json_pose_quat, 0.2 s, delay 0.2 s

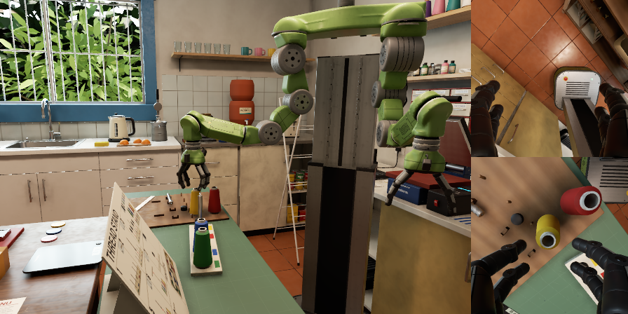R 314 -494 138, 0 1 -100, -5 100 1, 59, tips 18 -38 147, 18 38 147, -18 37 147, -18 -37 147. L 358 287 207, 0 0 -100, 0 -100 0, 126, tips 18 74 147, 18 -74 147, -18 -74 147, -18 74 147. Base. Camera 1312 240 484, -86 -47 -18, -48 88 1
{"right": {"position": [0.314, -0.494, 0.138], "rotation": [0.002, -0.025, 1.000, 0.003], "gripper": 0.059, "thumb": [0.018, -0.038, 0.147], "index": [0.018, 0.038, 0.147], "middle": [-0.018, 0.037, 0.147], "ring": [-0.018, -0.037, 0.147]}, "left": {"position": [0.358, 0.287, 0.207], "rotation": [0.001, -1.000, 0.000, 0.000], "gripper": 0.126, "thumb": [0.018, 0.074, 0.147], "index": [0.018, -0.074, 0.147], "middle": [-0.018, -0.074, 0.147], "ring": [-0.018, 0.074, 0.147]}, "base": [0.000, 0.000, 0.000]}

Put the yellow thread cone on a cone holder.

{"right": {"position": [0.315, -0.496, 0.100], "rotation": [0.002, -0.024, 1.000, 0.003], "gripper": 0.060, "middle": [-0.018, 0.038, 0.147]}, "left": {"rotation": [0.001, -1.000, 0.000, 0.001]}}
